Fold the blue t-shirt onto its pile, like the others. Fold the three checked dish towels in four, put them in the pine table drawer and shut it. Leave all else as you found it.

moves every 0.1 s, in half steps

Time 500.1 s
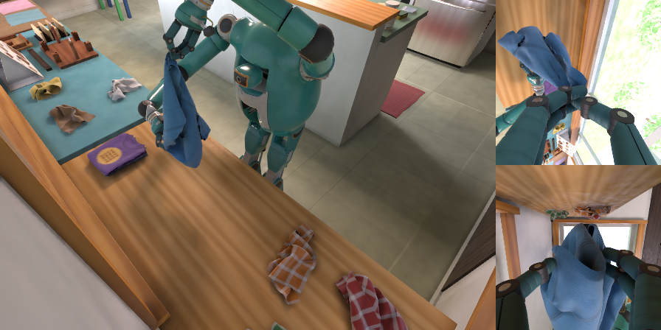C547 R430700458564517425576507565062t500460646i512540647m488539647e416693573 L447602446444581481444446437000t500498640i512503641m488495645e542591439

R501500499t500494500i500504500m500504500
hold
hold
hold
hold
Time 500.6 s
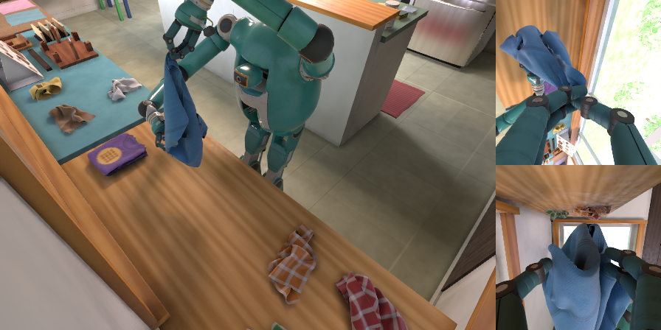C547 R430700458564517425576507565069t500456645i512543647m488542647e416693573 L447602446444581481444446437000t500498640i512503641m488495645e542591439

Rt500501500i500499500m500499500
R501500501t500507500i500495500m500495500
Rt500504500i500497500m500497500
R501500501t500504500i500497500m500497500
R501500501t500513498i500489499m500489499
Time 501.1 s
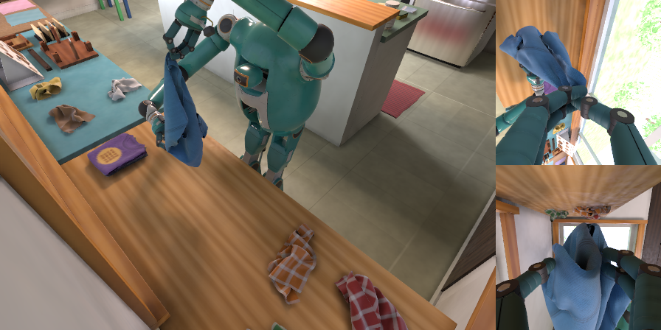C547 R431700458564517425576507565061t500461645i512539647m488539647e416693574 L447602446444581481444446437000t500498640i512503641m488495645e542591439

R503502503t500504500i500495500m500495500
Rt500506500i500495500m500495500
R503500503t500517496i500486497m500486497
Rt500528491i500478495m500478495
R503500500t500529489i500476493m500476493
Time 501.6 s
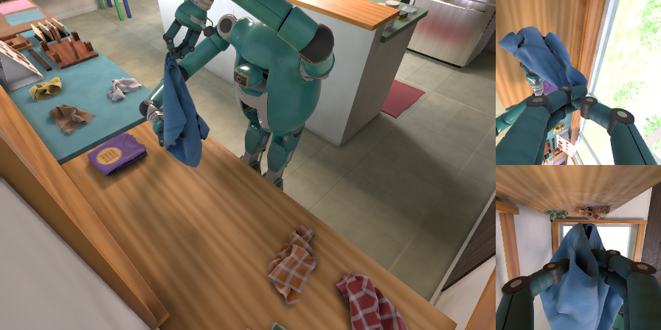C547 R431700459563517425576507565013t500488639i512518643m488518643e416693574 L447602446444581481444446437000t500498640i512503641m488495645e542591439

R504500501t500516495i500485497m500485497
Rt500503501i500494500m500494500
R501500501t500498504i500498502m500498502
R501500501t500495504i500501502m500501502
R503500503t500490505i500505502m500505502
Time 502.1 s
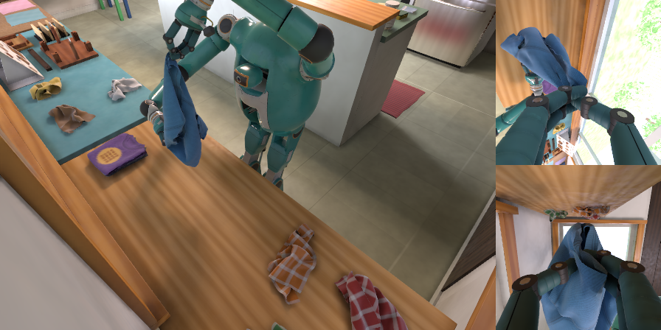C547 R432700459564517425576507565003t500491641i512512644m488512644e416693575 L447602446444581481444446437000t500498640i512503641m488495645e542591439

Rt500487505i500508503m500508503
R501500501m500507502
R501500501t500497501i500503501m500503501
R501500501t500506499i500496499m500496499
R501500501t500514495i500490497m500490497
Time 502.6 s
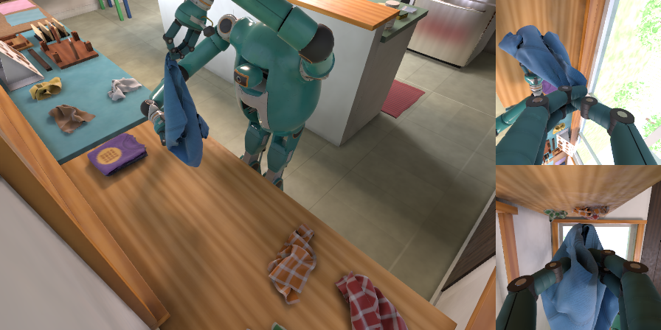C547 R432700460564517425576507565015t500485644i512516646m488516646e416693575 L447602446444581481444446437000t500498640i512503641m488495645e542591439

Rt500520491i500485494m500484494
Rt500514494i500488496m500488496
Rt500508497
hold
R501500501t500511496i500491497m500490497
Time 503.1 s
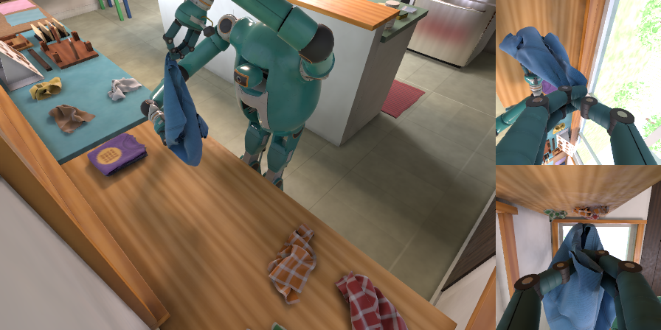C547 R433700460564517425576507565000t500494641i512509644m488509644e416694576 L447602446444581481444446437000t500498640i512503641m488495645e542591439

Rt500518490i500484493m500484493
Rt500520488i500483492m500483492
Ri500482492m500482492
Rt500520488
hold
Ri500482491m500482491
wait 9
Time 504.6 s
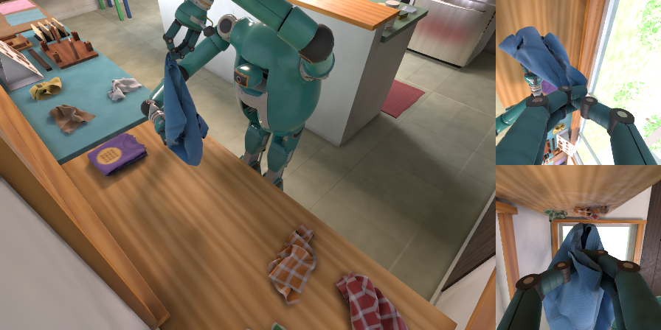C547 R433700460564517425576507565000t500494642i512508644m488507645e416694576 L447602446444581481444446437000t500498640i512503641m488495645e542591439

R499486504496498513500 L508508491501500501500
R495470509492496526500 L518516481
R493464510491494533500 L522520477504502501500
R493466510491492533500 L521520478
R493466510490492531500 L518520481506502500500
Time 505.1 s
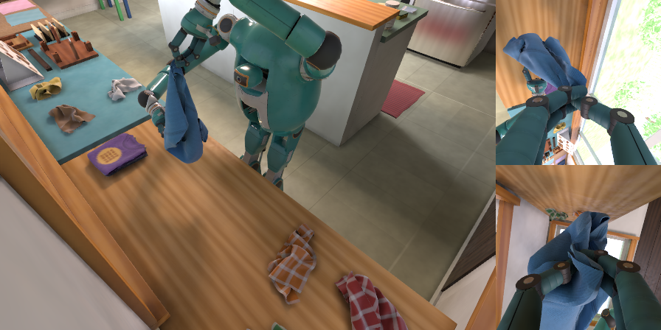C547 R431693462562526426569527567000t500494642i512508644m488507644e411687577 L451606442443581483444447436000t500498640i512503641m488495645e547595435

R493466510488494530500 L516518483
R495466509490494531500 L518518481503500500500
R495466509488492533500 L516518483504500501500
R495464509488492533500 L516520483504502501500
R495466509490494531500 L515522484503502500500
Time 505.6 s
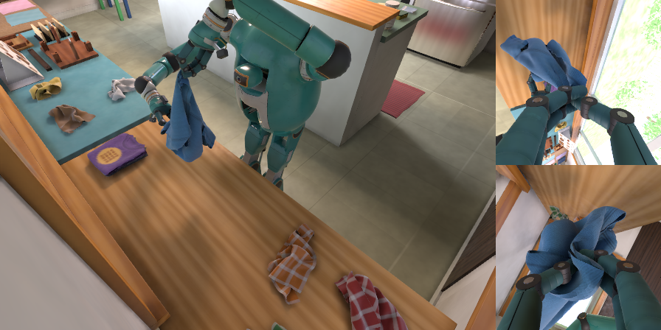C547 R430684465558536427552552567000t500494642i512508644m488507644e407679579 L456611437442581487444449435000t500498640i512503641m488495645e553599431

R496464507490494531500 L514518485503500500500
R496466507490494531500 L512518487504500501500e524506495
R495464506490492531500 L512518487504502501500e522510494
R495464506490492531500 L512520487504502501500e518512492
R495466506491490530500 L510522490506502500500
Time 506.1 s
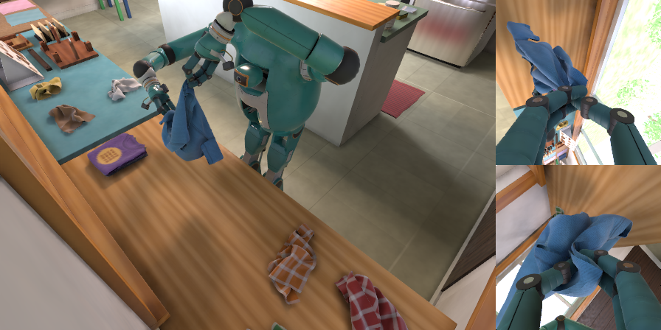C547 R428675466550545426529571564000t500495642i512508644m488507644e403671580 L459616434442581490443451434000t500498640i512503641m488495645e559602429

R495466506491488530500 L510518490506502503500
R496460507490488531500 L510518490506502503500
R496462507491488530500 L510520490507502501500
R495464506491486530500 L508518491507502501500
R495464506491486530500 L507520490506502503500
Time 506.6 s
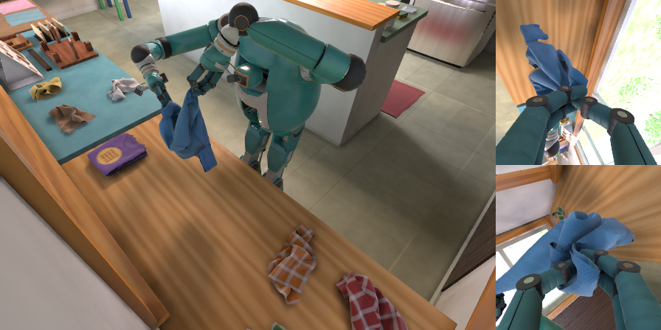C547 R426665468545553428500581559000t500495642i512508644m488507644e401663579 L462621431440580496443454432000t500498640i512503641m488495645e563606427

R495462506491488530500 L507520490507502504500
R495462506491488530500 L508520491509502503500
R497462506491486530500 L507520493507502501500
R499462504491486530500 L507520493507502501500
R497464503492486531500 L505520494506502503500
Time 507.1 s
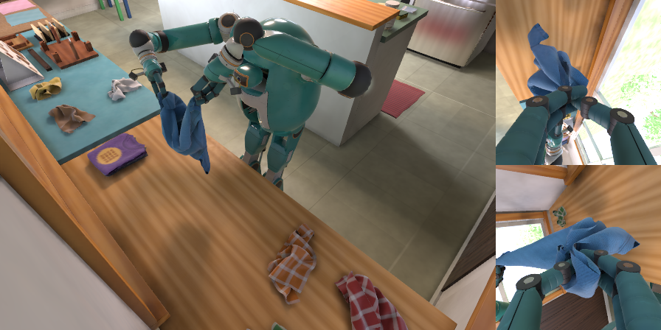C547 R425655470538559428470581550000t500495642i512508644m488507644e400654578 L464627429439579502442457431000t500498640i512503641m488495645e568610426

R497464503492488531500 L505518494506502503500
R497466503491488530500 L505518494507502501500
R500466503491486530500 L504520496509502503500t500483489
R500468500494484530500 L503520494507504504500t500490494i500505497m500514493
R501466499495484528500 L504520493507504504500t500503501i500494502m500502498
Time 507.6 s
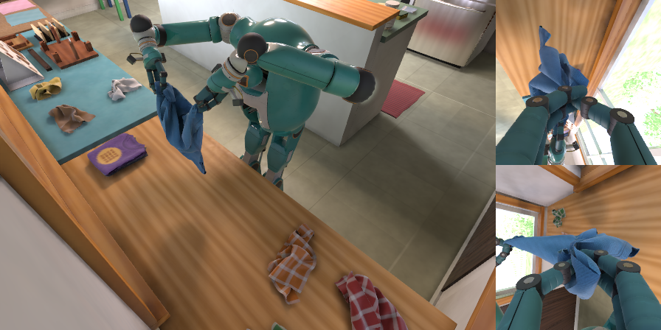C547 R424646470529563428442571539000t500495642i512508644m488507644e399647576 L465632428437577508442460429000t500498640i512503642m488495645e571614425

R503468497497482527500 L505518494510502504500t500515505i500484505m500492501
R504468498498482528500 L504518496510502504500i500487504m500493501
R504468498498482528500 L503518497510504504500t500523506i500484504m500487501
R503470497498482528500 L503520497510504504500t500519506i500487505m500494501
R503470497497482530500 L504518496510504504500t500511501i500489501m500493500
